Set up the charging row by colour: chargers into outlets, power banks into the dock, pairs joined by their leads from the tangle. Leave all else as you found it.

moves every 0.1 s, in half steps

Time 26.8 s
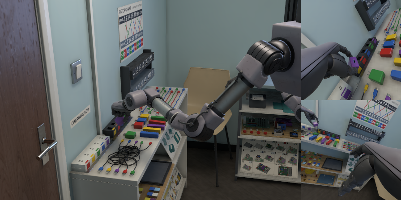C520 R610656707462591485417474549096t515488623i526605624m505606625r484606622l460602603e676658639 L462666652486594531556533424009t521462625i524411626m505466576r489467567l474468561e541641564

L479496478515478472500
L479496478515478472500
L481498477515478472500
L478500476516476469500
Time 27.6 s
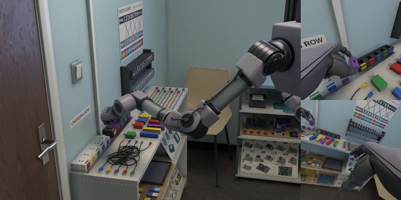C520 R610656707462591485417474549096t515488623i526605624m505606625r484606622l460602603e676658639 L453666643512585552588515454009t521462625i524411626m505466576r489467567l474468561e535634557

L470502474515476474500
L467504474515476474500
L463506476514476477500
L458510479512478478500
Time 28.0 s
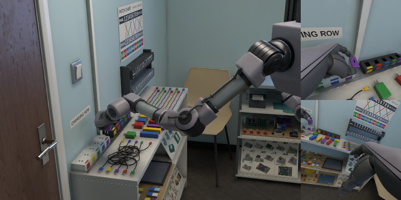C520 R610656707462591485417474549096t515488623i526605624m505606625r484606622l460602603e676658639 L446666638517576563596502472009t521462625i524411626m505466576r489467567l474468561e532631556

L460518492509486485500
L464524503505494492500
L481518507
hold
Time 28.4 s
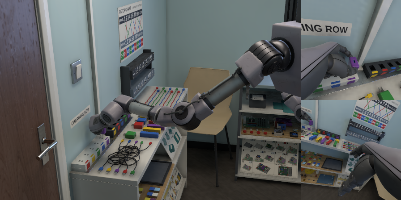C520 R610656707462591485417474549096t515488623i526605624m505606625r484606622l460602603e676658639 L440670638518572566597498476009t521462625i524411626m505466576r489467567l474468561e529628564

L499502498
hold
hold
hold
hold
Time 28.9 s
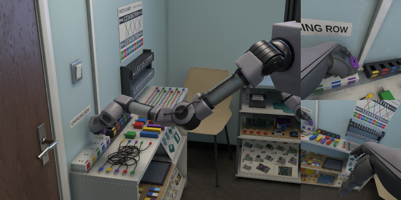C520 R610656707462591485417474549096t515488623i526605624m505606625r484606622l460602603e676658639 L440670638518573566597498476009t521462625i524411626m505466576r489467567l474468561e529628564

L500504500499496498500
L499508498499492498500
L501510497
L501508497
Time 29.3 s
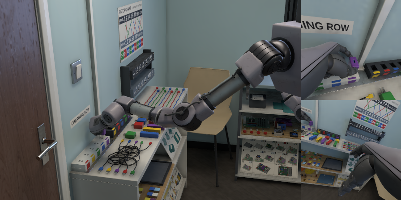C520 R610656707462591485417474549096t515488623i526605624m505606625r484606622l460602603e676658639 L440671637516573566598497479009t521462625i524411626m505466576r489467567l474468561e530629564

L499506498
L498504501
L498506501
L498506501
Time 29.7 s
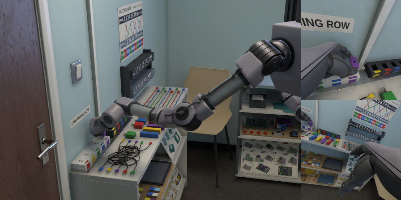C520 R610656707462591485417474549096t515488623i526605624m505606625r484606622l460602603e676658639 L440673637516573566598497479009t521462625i524411626m505466576r489467567l474468561e530629565

L498504501
L498506501
hold
L500504500
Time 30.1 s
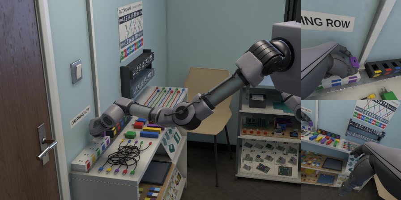C520 R610656707462591485417474549096t515488623i526605624m505606625r484606622l460602603e676658639 L440673638516573566598497479009t522462625i524411626m505466576r489467567l474468561e530629566

hold
hold
L502508499
L502512499
L503518501
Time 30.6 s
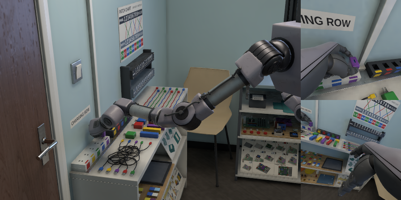C520 R610656707462591485417474549096t515488623i526605624m505606625r484606622l460602603e676658639 L440674637516573566598497479009t522462625i524411626m505466576r489467567l474468561e530629566

L504518500
L503508501
L503504501
L503502501
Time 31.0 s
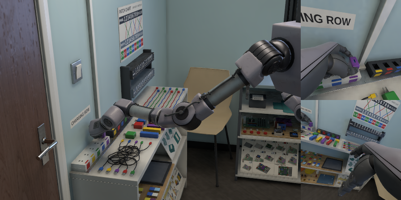C520 R610656707462591485417474549096t515488623i526605624m505606625r484606622l460602603e676658639 L440675637516573567598497479009t522462625i524411626m505466576r489467567l474468561e530629566

hold
hold
Lt499499499i500498501
Lt496512500i501489499
Lt494517500i501488499
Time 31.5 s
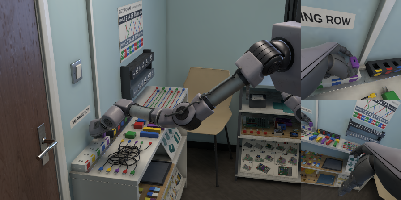C520 R610656707462591485417474549096t515488623i526605624m505606625r484606622l460602603e676658639 L440675637516573566598497479017t520467625i525405626m505466576r489467567l474468561e530629566

Li501488498
L498500501t500500501i501493499
Lt503492501i500497499
Lt503491500i500500498
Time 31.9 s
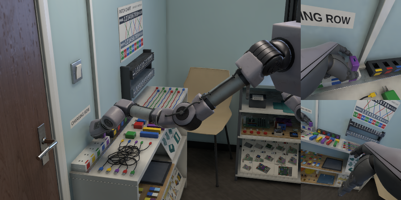C520 R610656707462591485417474549096t515488623i526605624m505606625r484606622l460602603e676658639 L440675637516573566598497479024t518473626i525402626m505466576r489467567l474468561e530630566

Li500497498
Li500498498
Lt501499500
Li500497499
Li500496501
L498498501497500499500i500497501
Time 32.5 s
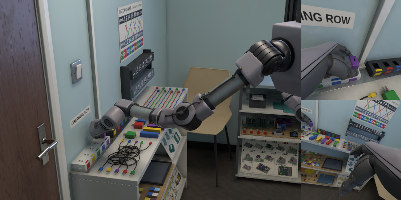C520 R610656707462591485417474549096t515488623i526605624m505606625r484606622l460602603e676658639 L440675637516573566598497479018t520468625i525405625m505466576r489467567l474468561e530630566

L501496509486502504500i500499501
L503494517474504507500i500498501
L507492522466504510500i500499500
L507492519464504511500t500499500i500501500
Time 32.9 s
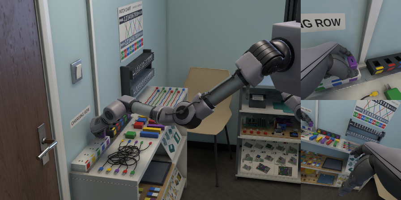C520 R610656707462591485417474549096t515488623i526605624m505606625r484606622l460602603e676658639 L441675639514583553597498478019t521468626i525403627m505466576r489467567l474468561e531630571

L507494519464504511500i500497498
L507496519464504511500i500501499
L508494521464504511500t500499499
L507496519466504510500
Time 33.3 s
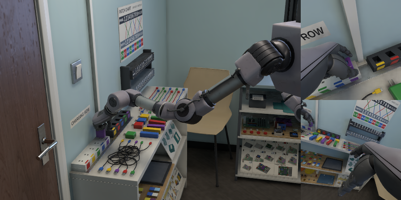C520 R610656707462591485417474549096t515488623i526605624m505606625r484606622l460602603e676658639 L442674642509594533597499476018t521467625i525403625m505466576r489467567l474468561e533630582

L509504511478502507500
L510512501
L507516496498500501500
L503516498
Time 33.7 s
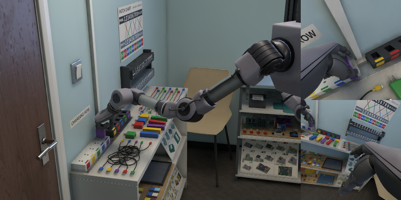C520 R610656707462591485417474549096t515488623i526605624m505606625r484606622l460602603e676658639 L443676643506598520597500474016t521466624i525404625m505466576r489467567l474468561e535631585

L501518502
L503522501
L506526499
L511534495m500499502
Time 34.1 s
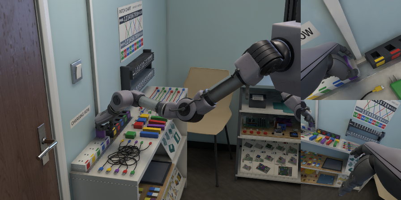C520 R610656707462591485417474549096t515488623i526605624m505606625r484606622l460602603e676658639 L443678644504598521597501474016t521466624i525404625m505467574r489467567l474468561e536631586

L513538494m500497504
L516540495m500496506
Lm500495508
Lm500494510
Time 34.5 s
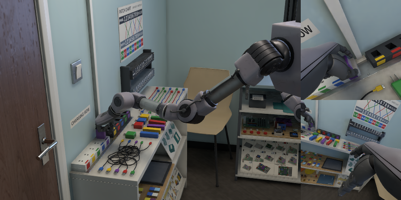C520 R609656707462591485417474549096t515488623i526605624m505606625r484606622l460602603e676658639 L443679643502598521597503475016t521466624i525404625m505466574r489467567l474468561e537633585

L511526498m500494511
L509516499m500494512
L504508500m500494512
L500502500m500495511
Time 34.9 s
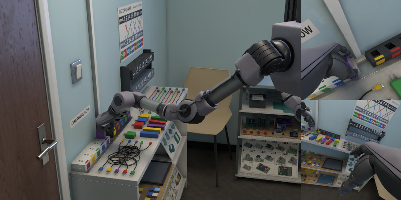C520 R610656707462591485417474549096t515488623i526605624m505606625r484606622l460602603e676658639 L444679643503598520597502475017t521466624i525404625m505464577r489467567l474468561e536632585

L500504500m500498507
Lm500502501
Lm500505495
Lm500506490
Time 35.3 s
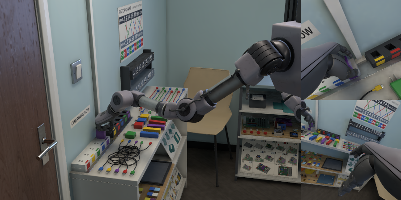C520 R610656707462591485417474549096t515488623i526605624m505606625r484606622l460602603e676658639 L443678643505598520597501474017t521466624i525404625m505464581r489467567l474468561e535631586

L506502499m500504487
L516476495m500501489
L528452492500502500500m500498497
L551452499496510505500m500497506
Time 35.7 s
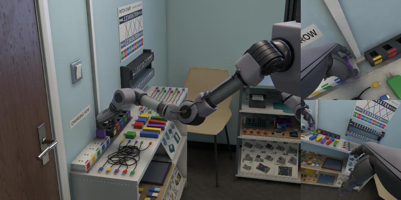C520 R610656707462591485417474549096t515488623i526605624m505606625r484606622l460602603e676658639 L447673642505598520597500474015t521466624i525404625m505468567r489467567l474468561e536634581

L570470513494518509500m500497508
L572488528491526515500m500498506
L557502538490532518500m500499503
L544508543488532519500
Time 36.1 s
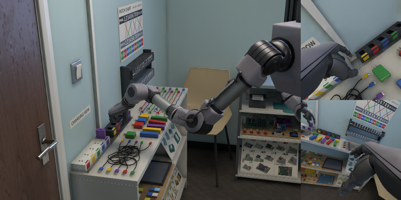C520 R610656707462591485417474549096t515488623i526605624m505606625r484606622l460602603e676658639 L460670647498599514590508458016t521466624i525404625m505465575r489467567l474468561e543641577

L539508544489532521500m500500501
L539510544489532521500
L537510543489532521500
L535508544488530522500
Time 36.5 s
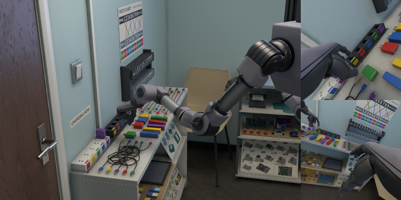C520 R610656707462591485417474549096t515488623i526605624m505606625r484606622l460602603e676658639 L467672656485599507576516437016t521466624i525404625m505466576r489467567l474468561e550645582

L535506544488530522500
L537508543488530522500
L536508541489530521500
L536508541488532522500
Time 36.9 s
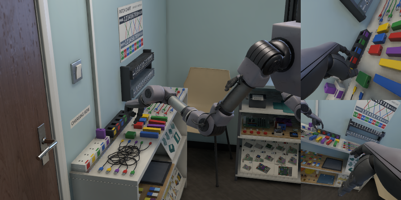C520 R610656707462591485417474549096t515488623i526605624m505606625r484606622l460602603e676658639 L474673665470595503557521420016t521466624i525404625m505466576r489467567l474468561e558648588

L533508541488532522500
L533510541488530522500
L536510541489530521500
L536508541489530521500
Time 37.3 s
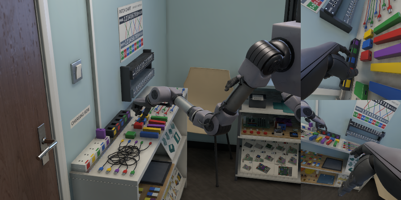C520 R610656707462591485417474549096t515488623i526605624m505606625r484606622l460602603e676658639 L481675674456590503534520408016t521466624i525404625m505466576r489467567l474468561e564649593

L536508541488532522500
L534508543489532524500
L533508541491530522500
L533510541491530522500
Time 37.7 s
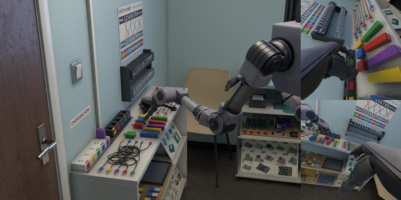C520 R610656707462591485417474549096t515488623i526605624m505606625r484606622l460602603e676658639 L487676683443582507510516402016t521466624i525404625m505466576r489467567l474468561e570650597

L533508545489530524500
L530508545491528522500
L525512543493528523500
L508522535495522518500
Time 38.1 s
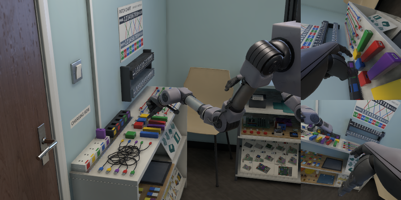C520 R610656707462591485417474549096t515488623i526605624m505606625r484606622l460602603e676658639 L493678692432572515487508401016t521466624i525404625m505466576r489467567l474468561e574649602

L490528525496514512500
L487518513
hold
L500502500500500500500
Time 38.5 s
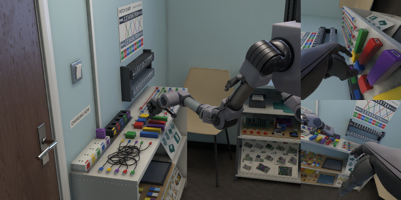C520 R610656707462591485417474549096t515488623i526605624m505606625r484606622l460602603e676658639 L492681696429568518480506402016t521466624i525404625m505466576r489467567l474468561e573647604

hold
hold
L500498500
hold
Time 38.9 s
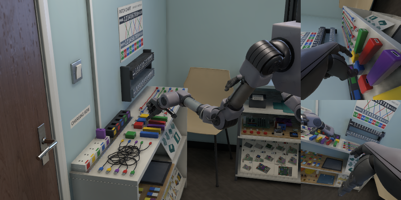C520 R610656707462591485417474549096t515488623i526605624m505606625r484606622l460602603e676658639 L492681696429568518480506402016t521466624i525404625m505466576r489467567l474468561e573647604

L496506500500502500500
L488518503500504500500
L480524506500504500500
L475528509
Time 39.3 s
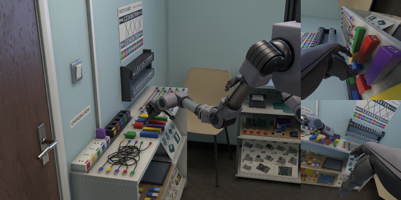C520 R610656707462591485417474549096t515488623i526605624m505606625r484606622l460602603e676658639 L489684697429568520478505403016t521466624i525404625m505466576r489467567l474468561e570646605

L476524508
L482518504
L489512502
hold
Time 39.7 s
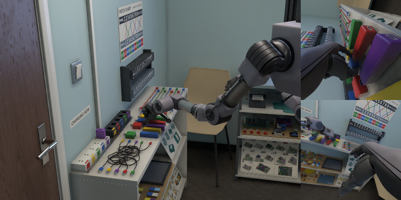C520 R610656707462591485417474549096t515488623i526605624m505606625r484606622l460602603e676658639 L485688698430568520478506403016t521466624i525405625m505466576r489467567l474468561e567643607

hold
L500500500
hold
Lt501486497i499515500
Li498517500
Lt501488497i498517499
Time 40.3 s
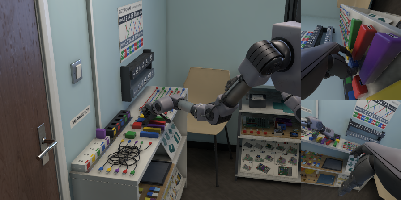C520 R610656707462591485417474549096t515488623i526605624m505606625r484606622l460602603e676658639 L485688698430568520478506403010t521462624i524410626m505466576r489467567l474468561e567643607

Lt503480492i498524498
Lt504475490i498525498
Li498525497
hold
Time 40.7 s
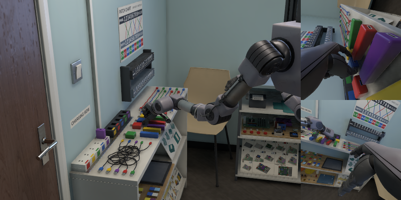C520 R610656707462591485417474549096t515488623i526605624m505606625r484606622l460602603e676658639 L485688698430568520478506403009t521462625i524411625m505466576r489467567l474468561e567643607

Lt503476490
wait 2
L498480497
L493458493502498496500
L481450477507490489500
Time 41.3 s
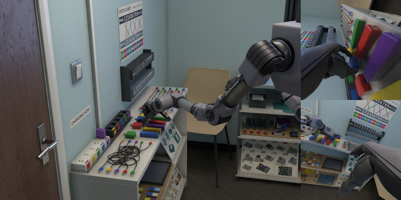C520 R610656707462591485417474549096t515488623i526605624m505606625r484606622l460602603e676658639 L485684697430569520478506403009t521462625i524411625m505466576r489467567l474468561e566643606

L470454460509482480500
L465460449510478475500
L466462446513478473500
L468464445513478473500
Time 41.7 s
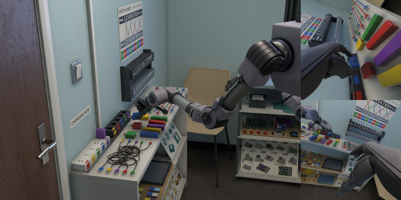C520 R610656707462591485417474549096t515488623i526605624m505606625r484606622l460602603e676658639 L479676687440578516494516402009t521462625i524411625m505466576r489467567l474468561e561645599

L469464444513478473500
L475466445513478473500
L478466446515478472500
L478470446513478473500
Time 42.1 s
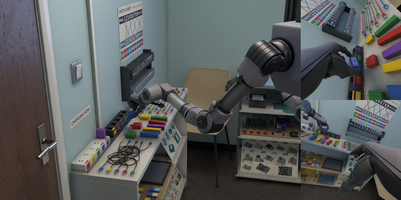C520 R610656707462591485417474549096t515488623i526605624m505606625r484606622l460602603e676658639 L474669675455588517515526405009t521462625i524411625m505466576r489467567l474468561e555646589

L477474444513478473500
L477476444515478472500
L475480442515478472500
L473482442514478470500
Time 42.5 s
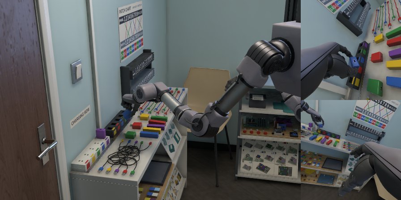C520 R610656707462591485417474549096t515488623i526605624m505606625r484606622l460602603e676658639 L470664663470593520536531412009t521462625i524411625m505466576r489467567l474468561e548644577

L471484443512478471500
L469486444513478473500
L468488442515478472500
L466488441515478472500
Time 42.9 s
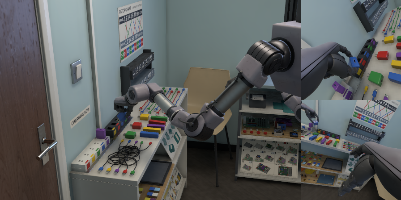C520 R610656707462591485417474549096t515488623i526605624m505606625r484606622l460602603e676658639 L465661653484595526553530421009t521462625i524411625m505466576r489467567l474468561e540640564

L463486441513478473500
L461486442513478473500
L463486445515476474500
L465488449515476474500
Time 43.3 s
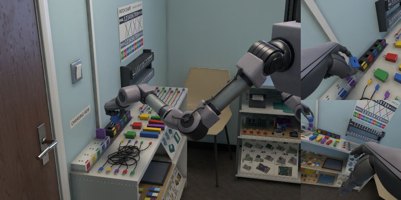C520 R610656707462591485417474549096t515488623i526605624m505606625r484606622l460602603e676658639 L457658640500594535573524436009t521462625i524411625m505466576r489467567l474468561e534632552

L467488452516476473500
L467490455516478473500
L469494458515476474500
L471502461515476474500
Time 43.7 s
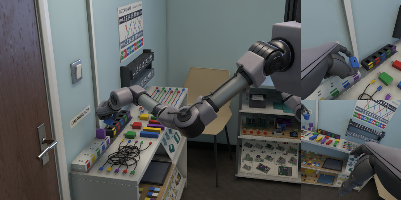C520 R610656707462591485417474549096t515488623i526605624m505606625r484606622l460602603e676658639 L451656631511588547586515452009t521462625i524411625m505466576r489467567l474468561e530625544

L472512466515476474500
L472524470516478476500
L472536475516478476500
L467544478514478477500
